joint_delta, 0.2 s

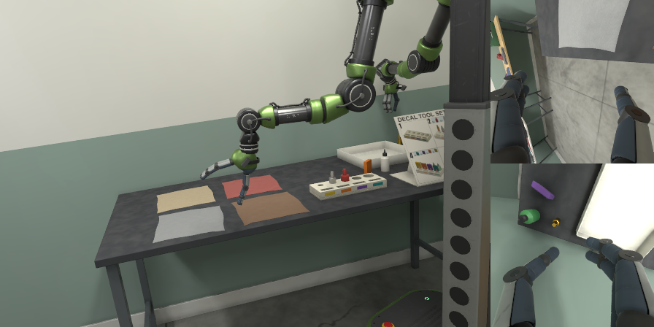R joints 25 30 63 -35 -73 -116, 599 -530 1026, 0 1 -100, -10 99 1, 39, tips 0 -29 145, 12 28 147, -12 28 147. L joints 62 8 83 0 -85 0, 337 695 971, 34 62 -70, -33 -62 -71, 126, tips 0 75 145, 12 -74 147, -12 -74 147. Torso joints 838. Base. Camera -679 1208 1331, 83 -50 -25, -54 -84 -12

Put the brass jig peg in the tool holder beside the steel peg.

R534537437491524511501t500500501i500500501m500501500 B500500500
